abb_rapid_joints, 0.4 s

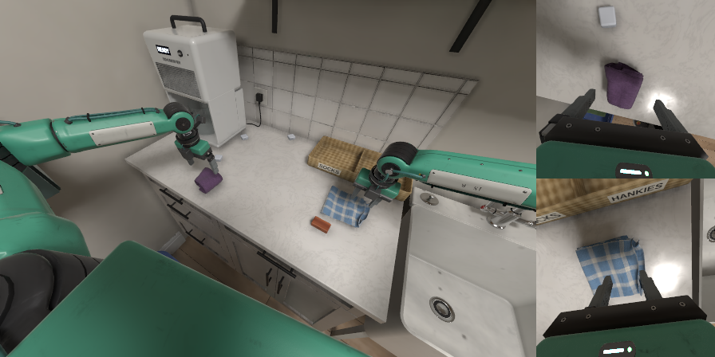R joints 98 34 -110 103 -95 68 82, 602 -126 76, 15 4 -99, -20 -98 -7, 51. L joints 104 79 -110 112 87 -77 30, 514 455 108, 11 -2 -99, -6 -100 1, 108. Torso joints 700. Base. Head 22 46. Camera 130 32 576, 64 26 -72, 37 -93 0
T_ROB_R: MoveAbsJ [97.9,33.8,-109.5,102.8,-94.7,68.4,81.8], vmax, fine, tool0;
T_ROB_R: g_MoveTo 50.6;
T_ROB_L: MoveAbsJ [103.5,78.6,-109.5,111.7,87.3,-77.1,29.6], vmax, fine, tool0;
T_ROB_L: g_MoveTo 108.0;
Set_torso [699.5];
Set_base [0.0,0.0,0.0];
Set_head [22.0,46.0];

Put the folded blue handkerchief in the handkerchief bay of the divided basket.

T_ROB_R: MoveAbsJ [97.3,33.7,-110.3,103.0,-96.6,67.8,82.0], vmax, fine, tool0;
T_ROB_R: g_MoveTo 58.6;
T_ROB_L: MoveAbsJ [103.5,78.6,-109.5,111.8,87.3,-77.2,29.7], vmax, fine, tool0;
Set_head [21.9,46.0];
